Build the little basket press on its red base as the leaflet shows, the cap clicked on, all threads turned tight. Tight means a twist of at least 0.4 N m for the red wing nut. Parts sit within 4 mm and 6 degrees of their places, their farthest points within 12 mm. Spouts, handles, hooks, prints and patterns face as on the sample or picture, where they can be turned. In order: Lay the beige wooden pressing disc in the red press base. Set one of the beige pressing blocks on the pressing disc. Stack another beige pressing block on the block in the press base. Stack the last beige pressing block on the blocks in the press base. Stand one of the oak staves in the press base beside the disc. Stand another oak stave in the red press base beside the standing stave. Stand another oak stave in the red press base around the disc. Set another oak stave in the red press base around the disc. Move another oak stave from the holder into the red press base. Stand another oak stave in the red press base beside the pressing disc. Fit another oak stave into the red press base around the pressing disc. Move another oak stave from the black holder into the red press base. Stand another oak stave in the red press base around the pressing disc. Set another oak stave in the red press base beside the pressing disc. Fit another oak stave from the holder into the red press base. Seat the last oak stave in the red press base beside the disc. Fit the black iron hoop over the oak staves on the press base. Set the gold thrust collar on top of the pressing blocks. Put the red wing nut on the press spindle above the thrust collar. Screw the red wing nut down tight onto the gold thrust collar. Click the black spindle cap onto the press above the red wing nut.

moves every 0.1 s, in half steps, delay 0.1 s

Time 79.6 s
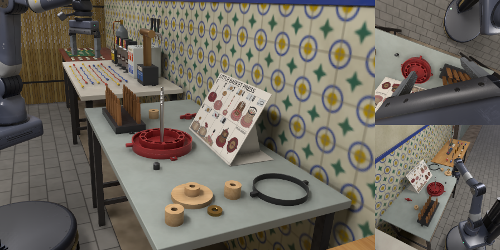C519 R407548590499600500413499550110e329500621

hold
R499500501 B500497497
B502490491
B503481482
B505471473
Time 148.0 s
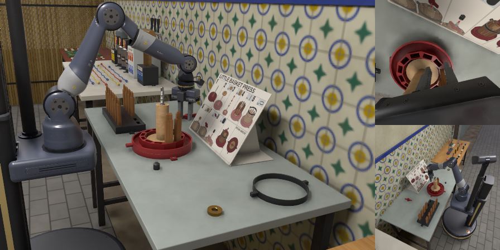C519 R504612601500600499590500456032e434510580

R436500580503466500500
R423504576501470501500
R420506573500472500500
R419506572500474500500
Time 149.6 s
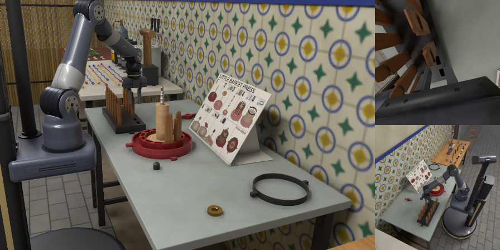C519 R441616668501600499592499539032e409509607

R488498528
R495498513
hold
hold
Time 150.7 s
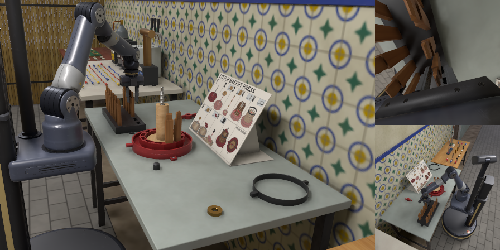C519 R439616674500600499592500540028e409511609

hold
hold
hold
hold
R500490497
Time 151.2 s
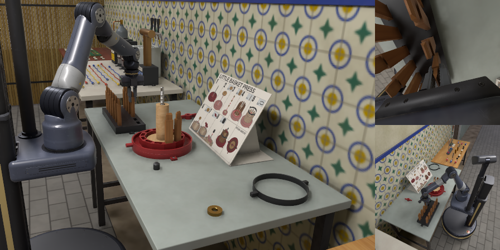C519 R439616674500600499592500540013e409510609

R500476497
R500466497
R502466496500502500500
R512468483500506500500
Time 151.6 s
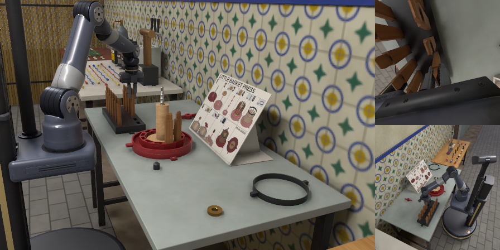C519 R439611673500600500592500540013e408509607

R531474463500510500500
R549478445500512500500
R561480431500512500500
R566482424500510500500
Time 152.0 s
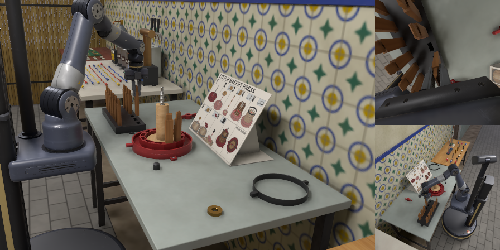C519 R449605663500600500595500532013e409506599

R567482420500510500500
R567482420499510499500
R567484420499512499500
R567482422500512500500
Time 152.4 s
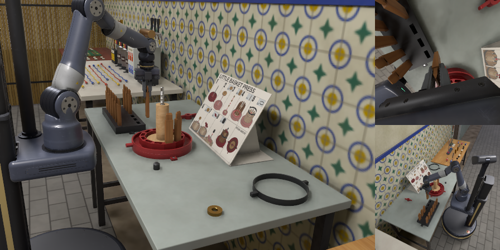C519 R463602646500600500597500524013e412503590

R566482421500512500500
R567480422499512499500
R567478422499510499500
R567478422499510499500
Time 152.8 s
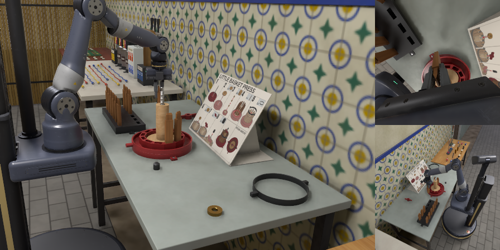C519 R478598629500600500599500515013e416502584

R566480421500512500500
R564484420500514500500
R560488418499514499500
R553496414499514499500
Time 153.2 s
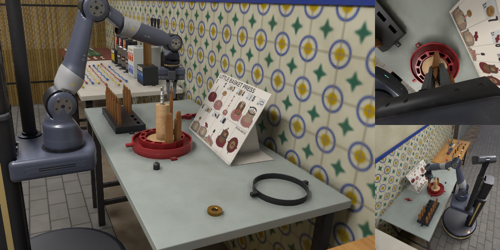C519 R492594611500600500600500505013e421503579

R546506409500516500500
R537520420500518500500
R524536441499518499500
R512542464499514499500
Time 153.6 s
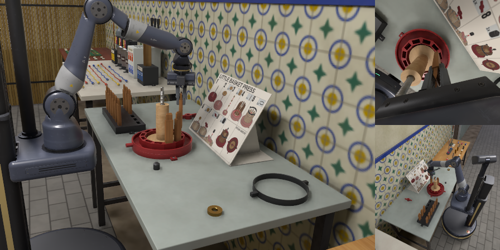C519 R501599594500600500600500492013e426505574

R503532486499508499500
R499518496
R497508500
hold
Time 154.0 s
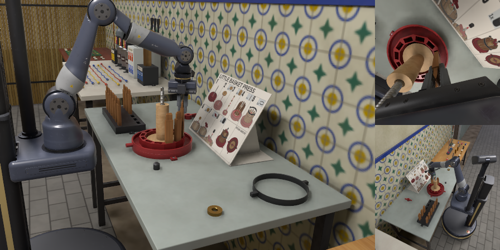C519 R501604592500600499599500489013e428506574

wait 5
R499498501
hold
hold
hold
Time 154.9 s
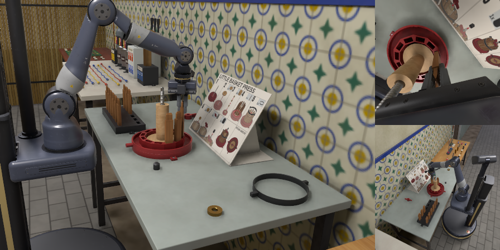C519 R501604593500600499599500489013e428506574

R497502497501500501500
R496506498
R497512500
R497520500
R499530499
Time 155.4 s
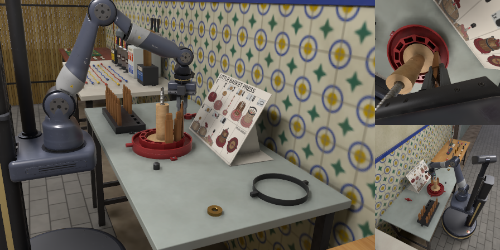C519 R501606593499600500599500489013e429506575

R499538499
R499538499
R499530499
hold
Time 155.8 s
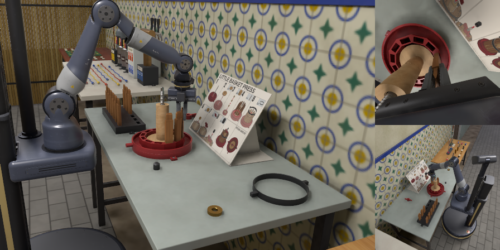C519 R501612593500600500599500489013e432508575

R499514499
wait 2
R499506499
R499500499500500500519
hold
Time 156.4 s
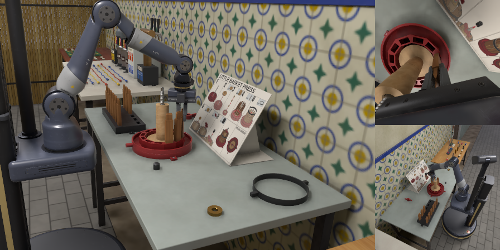C519 R501613593500600500599500489015e432508575

hold
hold
R499498501
R501498516
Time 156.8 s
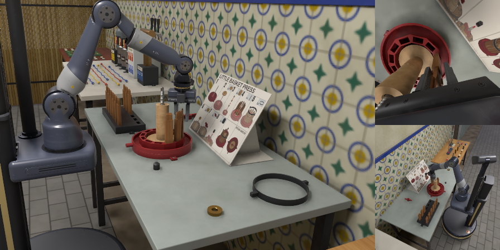C519 R501613593500600500599500489032e432508575

R503498535
R504496562500490500500
R502494586501482501500
R486492599501478501500
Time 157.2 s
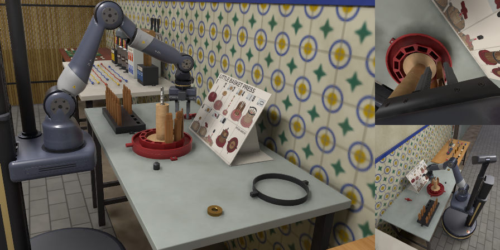C519 R502612606499600500600501495032e433510581

R466492598501478499500
R445496588501482499500
R429500582500484500500
R420506573500486500500
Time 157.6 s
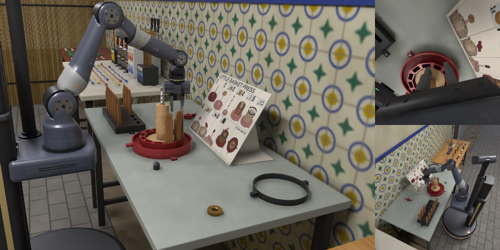C519 R491611626500600499599501510032e428509589

R418506567500488500500
R416506566501488501500
R416508569501488501500
R418508570503488500500
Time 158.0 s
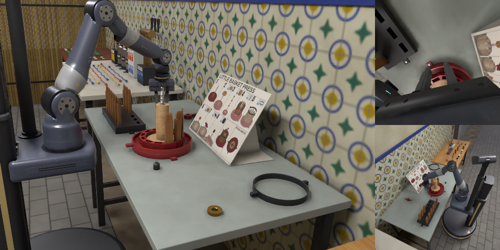C519 R473613641500600499598501519032e421507594

R420506573501488499500
R422504572500488500500
R420504573501486501500
R419506572501486501500
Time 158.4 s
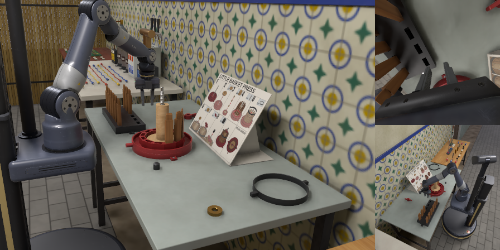C519 R455615658500600499596500529032e414508601

R419506572501488501500
R426504576500488500500
R437502576500488500500
R452502571501492501500
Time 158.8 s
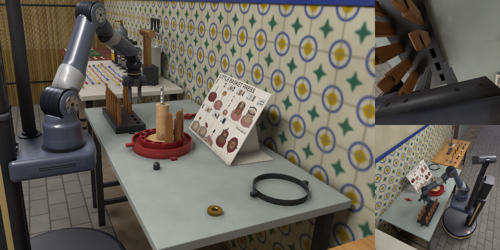C519 R439616675501600499593500538032e409511610

R467500561501496501500
R481498543
R487498529
hold
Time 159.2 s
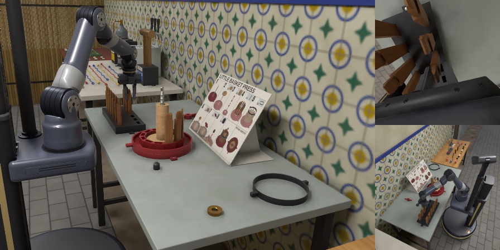C519 R434616685500600499592500539032e407515617

R499500501
hold
hold
R500498500500500500475
hold
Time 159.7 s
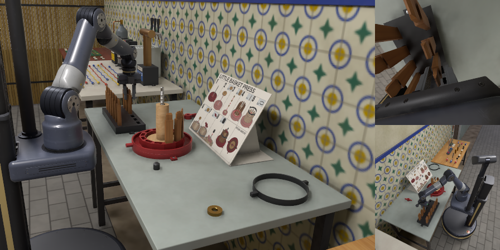C519 R433616686500600499592500539030e407515617

hold
hold
hold
R500498497
